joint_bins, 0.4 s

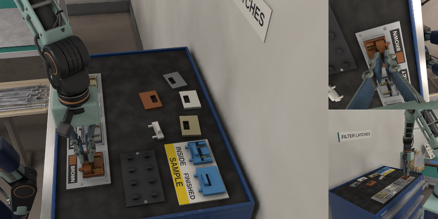R joints 0 29 -43 114 28 47 31, 388 -249 56, 1 0 -100, -100 0 -1, 7. Torso joints 434. Camera 454 -837 716, 15 73 -67, 98 -18 2

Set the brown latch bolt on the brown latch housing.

128 128 128 129 129 127 128 14 128
